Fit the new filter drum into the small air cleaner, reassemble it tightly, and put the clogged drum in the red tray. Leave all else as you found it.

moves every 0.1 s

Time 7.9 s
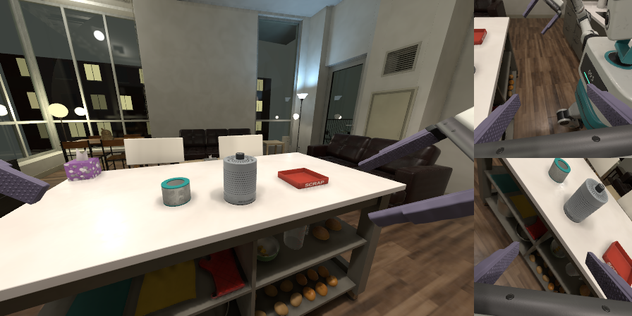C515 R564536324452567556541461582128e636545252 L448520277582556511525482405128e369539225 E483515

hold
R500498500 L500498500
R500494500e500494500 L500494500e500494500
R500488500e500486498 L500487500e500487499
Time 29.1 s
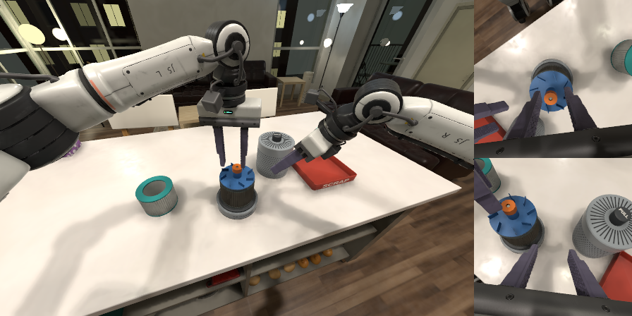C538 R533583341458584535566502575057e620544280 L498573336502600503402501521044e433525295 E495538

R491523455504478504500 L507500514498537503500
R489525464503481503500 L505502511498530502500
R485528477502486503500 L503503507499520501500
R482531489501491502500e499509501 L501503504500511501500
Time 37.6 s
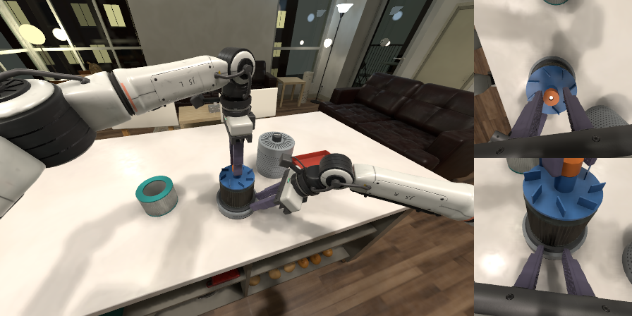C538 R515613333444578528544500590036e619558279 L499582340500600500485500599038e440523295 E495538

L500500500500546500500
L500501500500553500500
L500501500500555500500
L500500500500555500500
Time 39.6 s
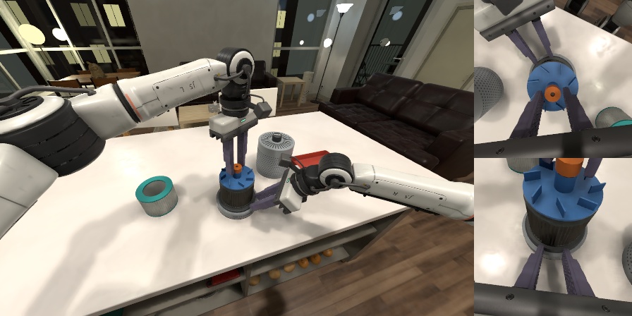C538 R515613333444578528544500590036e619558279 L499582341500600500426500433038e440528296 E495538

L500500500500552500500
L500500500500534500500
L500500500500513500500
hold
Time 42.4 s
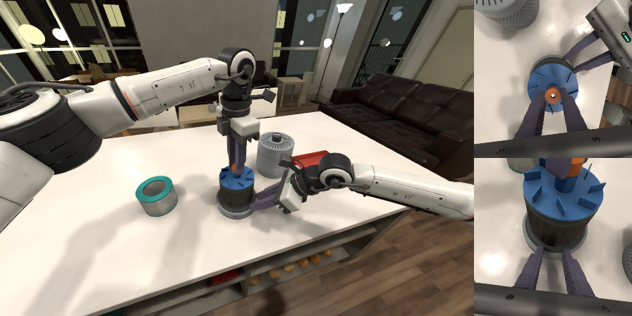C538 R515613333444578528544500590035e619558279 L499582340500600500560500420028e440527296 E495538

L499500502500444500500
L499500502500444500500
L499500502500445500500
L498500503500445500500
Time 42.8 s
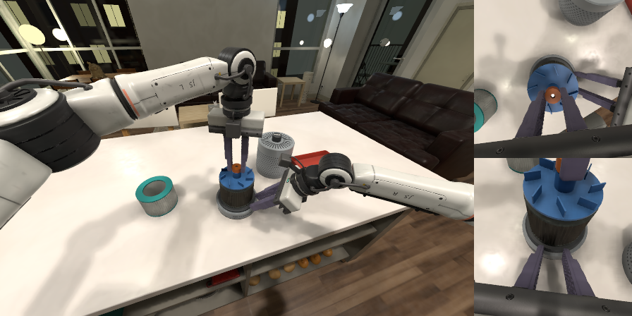C538 R515613333444578528544500590035e619558279 L500582339500600500600500491028e440526296 E495538

L498500503500445500500
L498500502501444501500
L498500502501444501500
L497500502500445500500
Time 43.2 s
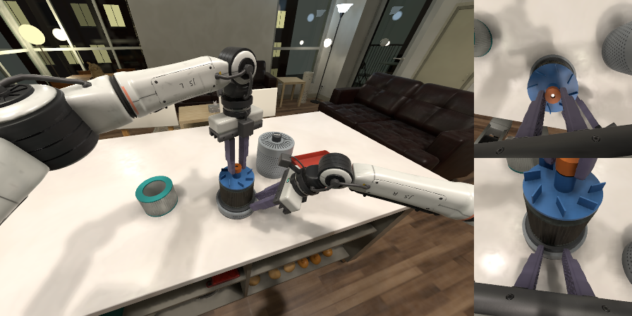C538 R515613333444578528544500590035e619558279 L500582339500600500574500567028e440525295 E495538

L497500502500445500500
L497500502500445501500
L497500502500445501500
L496500501500446501500
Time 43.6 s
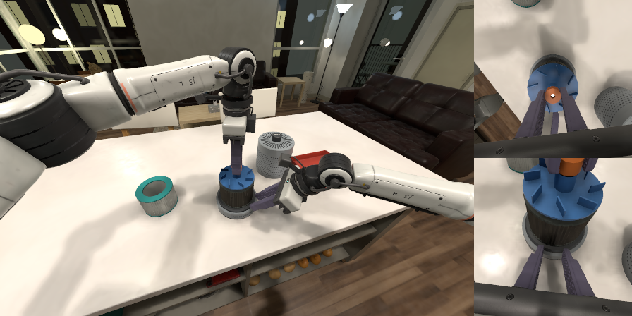C538 R515613333444578528544500590035e619558279 L500582340501600500501500600028e440523295 E495538

L496500501500463501500
L496500501500485501500
hold
hold
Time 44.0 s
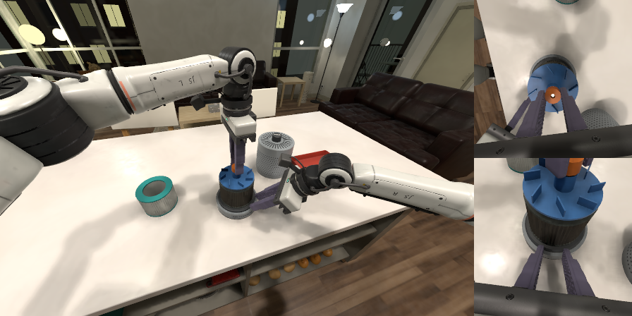C538 R515613333444578528544500590035e619558279 L500582340501600500468500595028e440523295 E495538

L499500500500500500500
hold
hold
L499500500
L500500500500500500500
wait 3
L500500500500500500510
hold
hold
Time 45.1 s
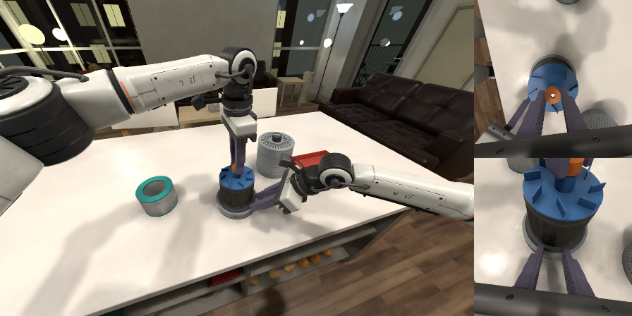C538 R515613333444578528544500590035e619558279 L500582340500600500467500594028e440523295 E495538

hold
hold
hold
L500500500500501500500
L498500500500508501500
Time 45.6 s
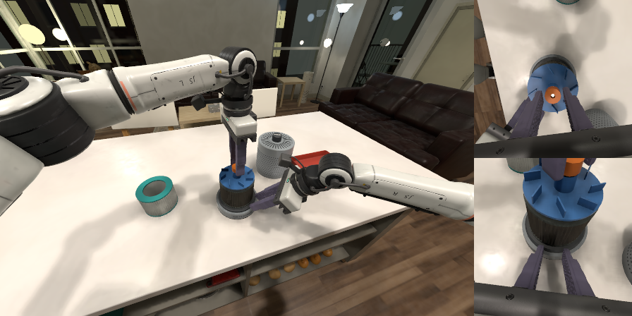C538 R515613333444578528544500590036e619558279 L500582340500600500468500595038e440523295 E495538

L497500500500517501500
L498500500500532500500
L499500501500546500500
L500500501500553500500
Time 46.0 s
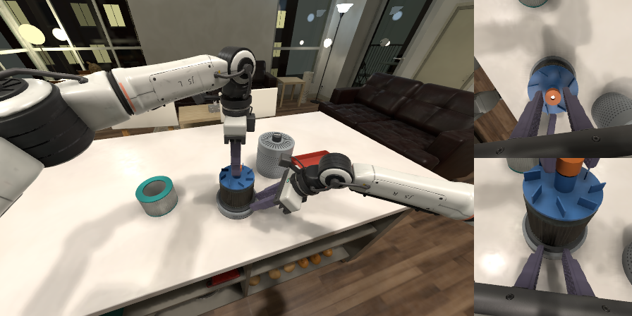C538 R515613333444578528544500590035e619558279 L499582340500600500513500599038e440524295 E495538

L500500500500555500500
L500501500500555500500
L500500500500555500500
L500500500500555500500
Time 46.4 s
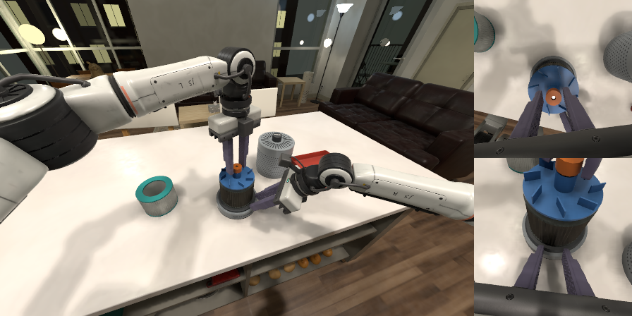C538 R515613333444578528544500590035e619558279 L499582340500600500582500557038e440525295 E495538

L500500500500555500500
L500500500500555500500
L500500500500555500500
L500500500500555500500
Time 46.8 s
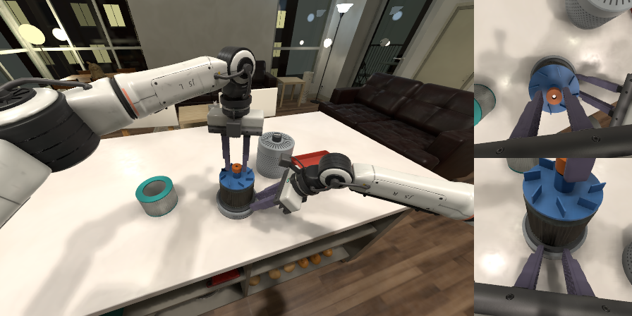C538 R515613333444578528544500590035e619558279 L499582340500600500597500478038e440526296 E495538

L500500500500555500500
L500500500500555500500
L500500500500555500500
L500500500500555500500
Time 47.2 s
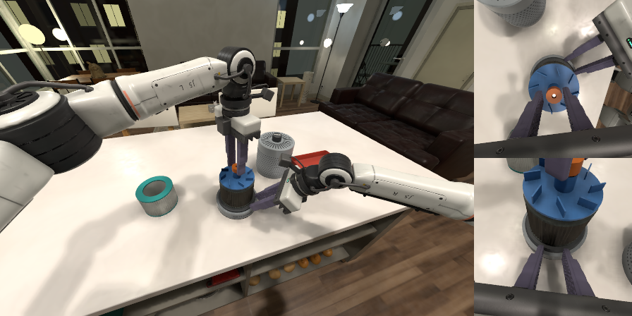C538 R515613333444578528544500590035e619558279 L499582340500600500549500413038e440527296 E495538

L500500500500555500500
L500500500500555500500
L500500500500555500500
L500500500500555500500
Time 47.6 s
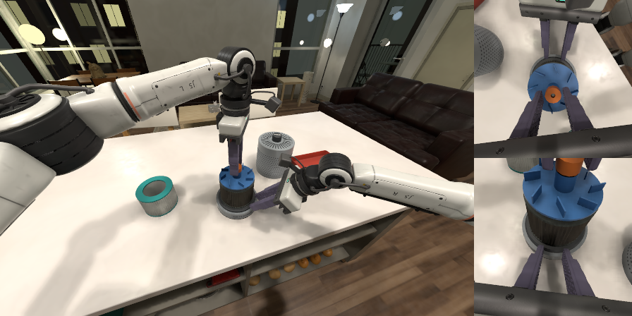C538 R515613333444578528544500590035e619558279 L499582340500600500469500405038e440528296 E495538

L500500500500555500500
L500500500500555500500
L500500500500552501500
L500501500500534501500
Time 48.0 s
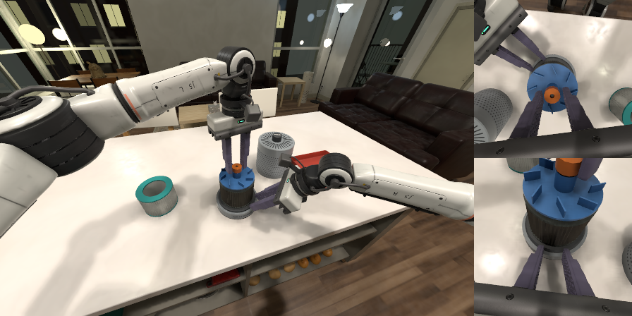C538 R515613333444578528544500590035e619558279 L499582340500600500409500458038e440528296 E495538

hold
L500500500500502500500
hold
L500500500500500500483
hold
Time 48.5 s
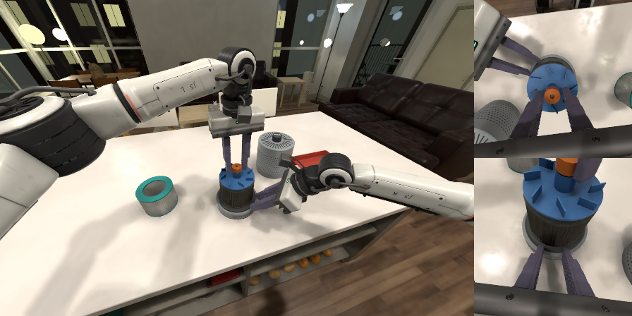C538 R515613333444578528544500590035e619558279 L499582340500600500405500468038e440528296 E495538

hold
hold
hold
hold
L499500500500499500491
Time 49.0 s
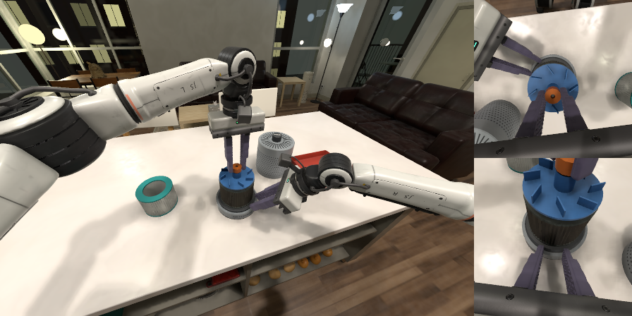C538 R515613333444578528544500590035e619558279 L500582340500600500405500468028e440528296 E495538

L499500500500493500500
L499500500500484500500
L499500500500468500500
L499500500500453500500
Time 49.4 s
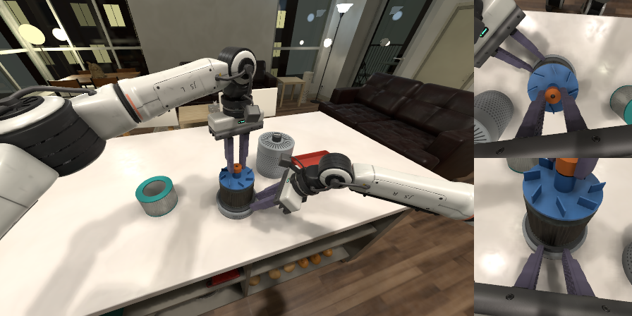C538 R515613333444578528544500590035e619558279 L500582340500600500417500445028e440528296 E495538

L499500500500446500500
L499500500500445500500
L499500500500445500500
L499500501500445500500
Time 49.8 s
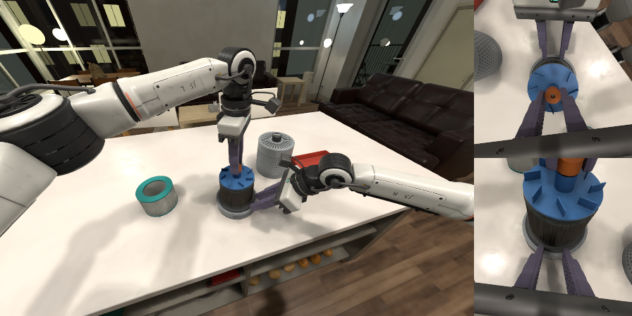C538 R515613333444578528544500590035e619558279 L499582340500600500483500401028e440528296 E495538

L499500501500445500500
L499500501501445500500
L499500501501445500500
L499500502500444500500
